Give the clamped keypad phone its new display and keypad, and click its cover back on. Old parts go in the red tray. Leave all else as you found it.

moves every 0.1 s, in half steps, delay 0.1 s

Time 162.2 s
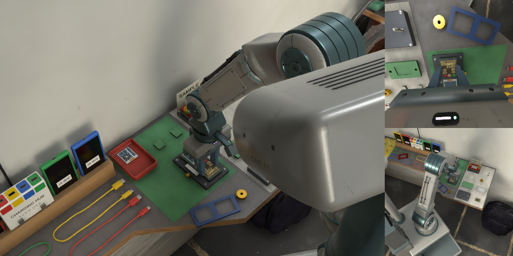C549 R506733422500600500426500432033e545609380

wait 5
R501500503
hold
hold
hold
R500488500
R497476501
R482474502
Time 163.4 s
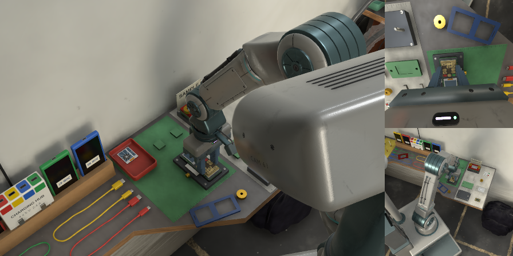C549 R506732423500600500426500432033e546609380

R462482504
R434492509
R411498512
R396502513
R392502511
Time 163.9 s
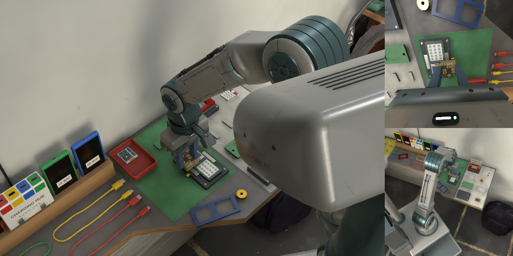C549 R490728425501600500426501432033e541611381

R394500512
R398500514
R416502510
R441504509499500502500
R470506505
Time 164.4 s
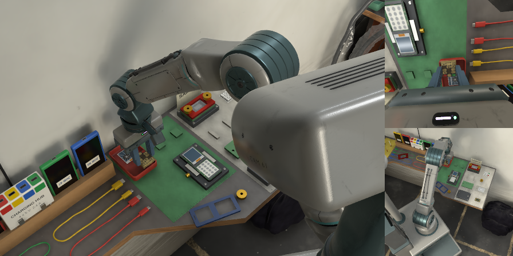C549 R465729428501600500426501432033e526621386

R490510503
R498508499
hold
hold
hold
R502504501
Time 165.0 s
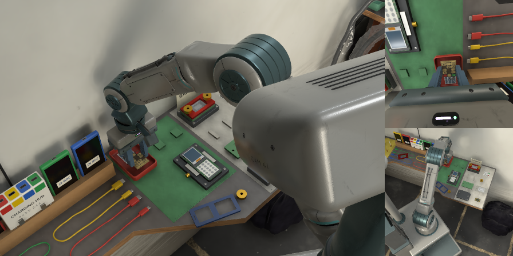C549 R462730428500600500426500432033e523624388

R502512501
R502524501
R500530500
R500526500
R500518500
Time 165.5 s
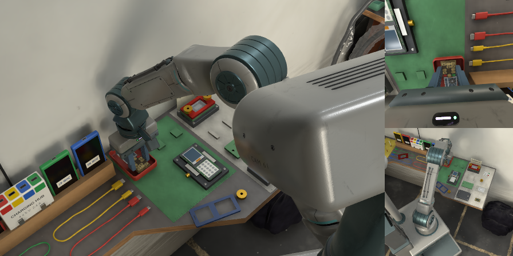C549 R462735428500600500426500432033e522626389

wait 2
R500500500
hold
R500500500500498500510
R500500500500498500507
R500500500500500500500
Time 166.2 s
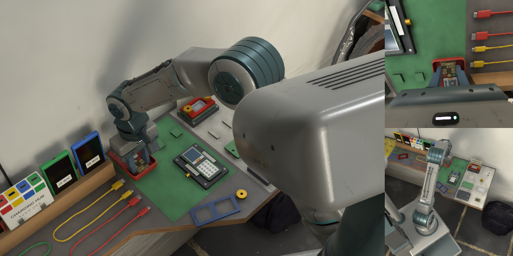C549 R462737428500600500427500432035e521627390

hold
hold
hold
R500486500
R502470501
R507452505500504500500
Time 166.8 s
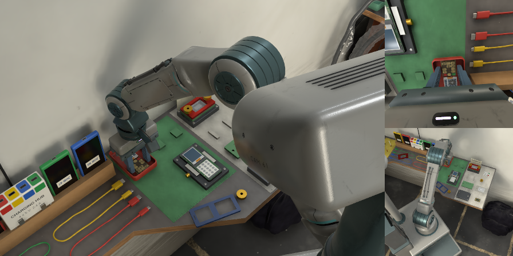C549 R462735429500600500427500432040e521626390

R516446513500512500500
R537460532500526500500
R557480551500538500504
R573496565500550500500
R581500573500556500500
